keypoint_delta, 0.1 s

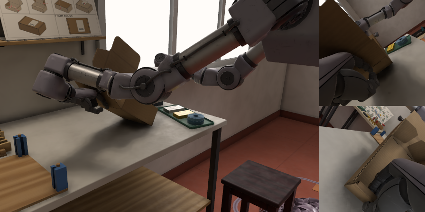R -54 433 1222, -21 97 -8, -50 -18 -84, 5, tips 16 34 124, 21 55 123, 5 54 121, -12 43 56, -28 40 51. L -219 360 990, 20 92 33, -48 38 -79, 0, tips 32 -70 105, 26 -104 124, 5 -38 72, -11 -37 59, -27 -36 54. Base. Camera 472, 1 31 95, 100 -3 0

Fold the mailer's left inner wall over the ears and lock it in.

R497507491508500509512505517t506542478i499483492m500486494r500500501l500500500 L502500502463529438535472559t487572521i500501500m500441554r500498506l500499504 B500500500
